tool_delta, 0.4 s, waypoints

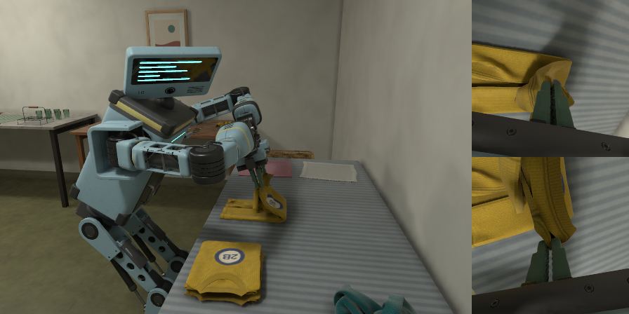R 82 456 1163, 31 95 -5, 94 -31 -15, 7. L 106 456 1311, 31 95 -5, 94 -32 -15, 4. Base. Camera 1388, 0 29 96, 100 1 0

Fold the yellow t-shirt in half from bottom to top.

R497454516486499500501 L499455517487500500497 B500500500
